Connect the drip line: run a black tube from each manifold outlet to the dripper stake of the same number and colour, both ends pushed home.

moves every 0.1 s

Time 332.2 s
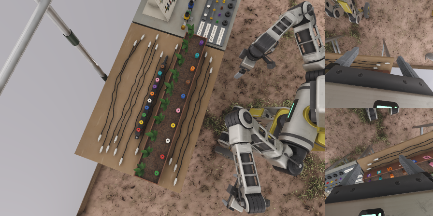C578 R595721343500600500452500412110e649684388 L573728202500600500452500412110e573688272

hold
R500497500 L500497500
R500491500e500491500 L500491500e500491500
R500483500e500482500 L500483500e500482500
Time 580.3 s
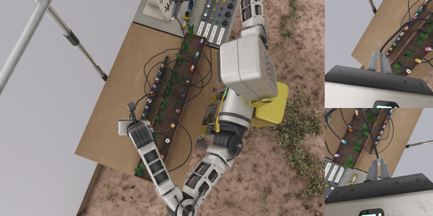C578 R511701399477589461412464468011e592675426 L463701274467588534594533506011e515678196

L500500498 B490500540
B487499552
R500499498 L501500498 B485499562
B484499568
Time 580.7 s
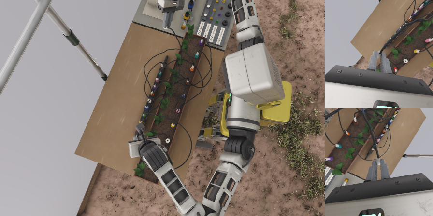C578 R502701384483589458418464455011e577675423 L474701253462588529592533521011e537678184

B483499571
R500500500 B483499570
B484499567
B485499561
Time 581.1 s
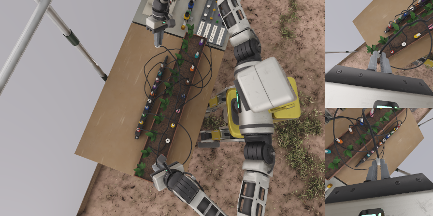C578 R493701360493589456430464439011e558675415 L494701226456588520585533540011e570678172

B488499552
B491500540
R500500501499500500500 L499500501 B494500526
B497500511
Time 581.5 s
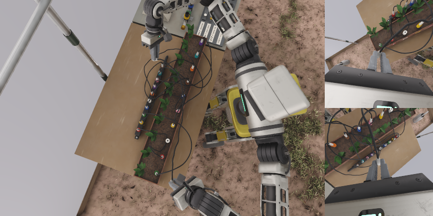C578 R490701345498589455438464430011e548675408 L508701212454588514580533551011e591678169

R500501502 L499500502
hold
L499500500
hold
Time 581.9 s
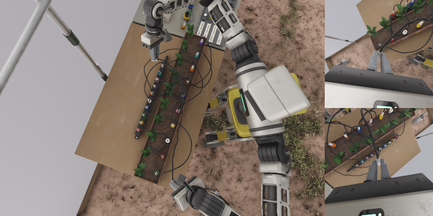C578 R490701345498589454438463430011e548675408 L508701213454588514580533551011e591678169

hold
hold
R499504494499500498500 L501500508502500499500
R497508487497500496500 L502500518504499499500
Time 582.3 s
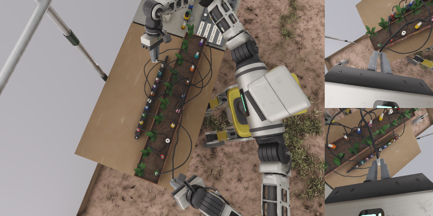C578 R490702343500588453438464431011e547675408 L509701215455588516580532552011e590678170

R493514478494499493500 L503504531508498500500
R490519469492499490500 L504509543512497501500
R487523463491500487500 L505514548514495503500
R486526460491501486500 L504518548516494504500
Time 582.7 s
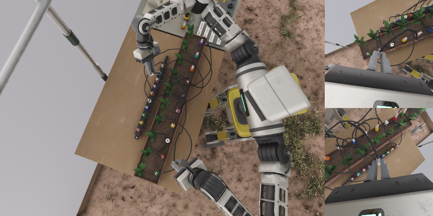C578 R485711329515581443432467435011e538677401 L510705234451583528575524561011e588678170

R485530462492502486500 L501524543517494504500e497506500
R486533467493503486500 L496530537516495504500
R489538475494504485500e480518476 L491537528516495505500
R492544483496505485500 L487544520517495505500
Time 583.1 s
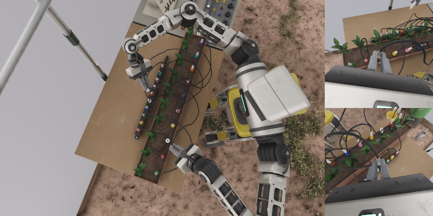C578 R479727316530569434423477441011e527684389 L508720249443570543569512572011e586683170

R495548489498505485500 L486547515516495504500
R496550493500506484500 L487547512514496504500
R497549495500506486500 L491543509510497503500
R498546496500504489500 L495536505506498502500
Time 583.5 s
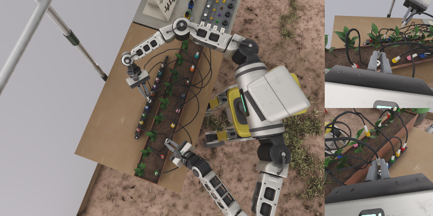C578 R478749313539561431415495448011e522697380 L503739254438559552564501577011e583694170

R499538498500503493500 L497525501
R499530499500502496500 L499515499
R500520499 L500508499
R500511499
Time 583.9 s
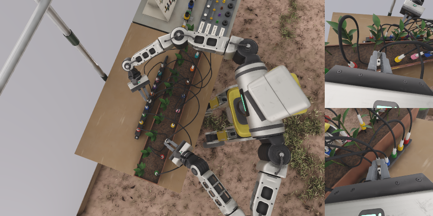C578 R478761312541558430414499450011e520706374 L503745254437558552564500577011e582698170

R500505500 L500501500
R500503500
hold
hold
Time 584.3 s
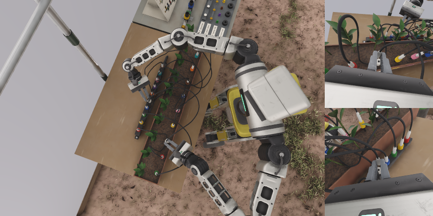C578 R478762312540559430414499450011e520707374 L503745254437558552564500577011e582699170

hold
hold
hold
hold
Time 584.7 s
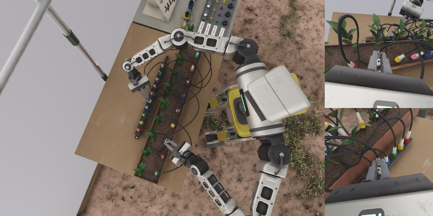C578 R478762312540559430414499450011e520707374 L503745254437558552564500577011e582699170

hold
R502506506496500499500 L503506502502500499500
R503513510493500499500 L506512503503500499500
R503514509493500499500 L506513503503500500500
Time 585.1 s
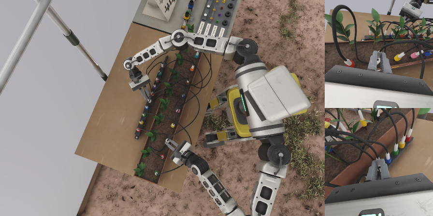C578 R478765315541553426414497450011e521710374 L505749255438557554564498577011e582700170

R502510504 L504510502e501504500
R501509501499500500500 L502509500
R500511500 L500511500500500499500
R499518501502500501500 L500517500499500498500
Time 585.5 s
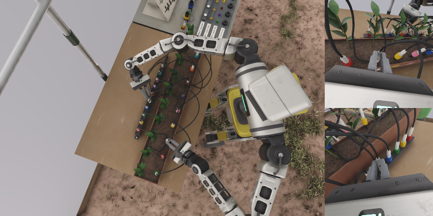C578 R479767316541550424414495450011e521714373 L505752255437556554564497577011e582702170

R499527501505500502500 L500524499497500496500
R499531501507500503500 L500525499497500494500
R500533501 L499523499
L500522499
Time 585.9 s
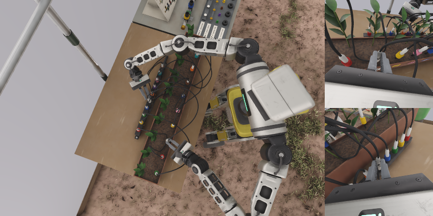C578 R478770317540552424414493450007e521715370 L505754255437555555565498576011e582704171

R504531500
L500522499496499493500
hold
R500508494502500500500
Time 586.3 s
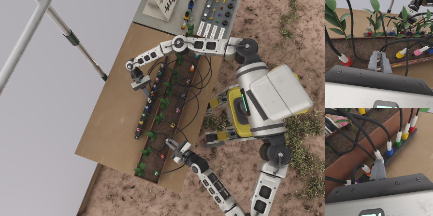C578 R478774318540555427414495450000e521716370 L505754255437556554564499576011e582704171

hold
hold
R498502499500500500500 L497502499500500500500
hold
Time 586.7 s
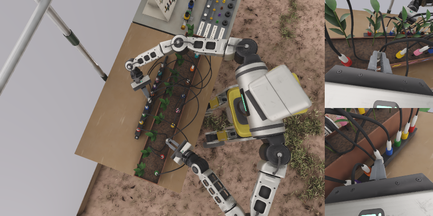C578 R478774318540555427414495450000e521716371 L505754255437556554565498576011e583704170

hold
hold
hold
hold
hold
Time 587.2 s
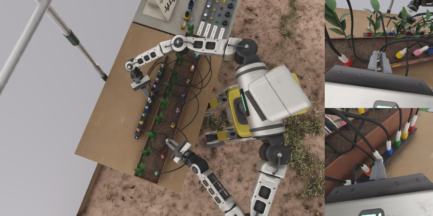C578 R478774318540555427414495450000e521716371 L505754255437556554565498576011e582704170

R499497499
R499493499
R499488500
R499485500
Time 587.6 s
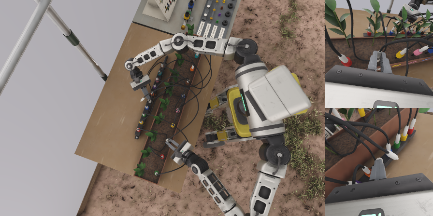C578 R478771317540555427414495450000e521714373 L505754255437556554565498576011e582704170

R500488500
R500492500
R500496500
R499499500
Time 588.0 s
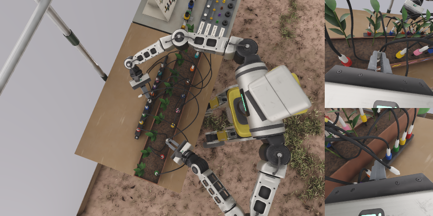C578 R478767317540555427414495450000e522711375 L505754255437556554565498576011e582704170

hold
hold
hold
hold
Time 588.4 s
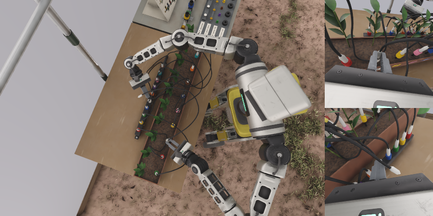C578 R478767317539555427414495450000e521711375 L505754255437556554565498576011e582704170

hold
R499502500
hold
hold
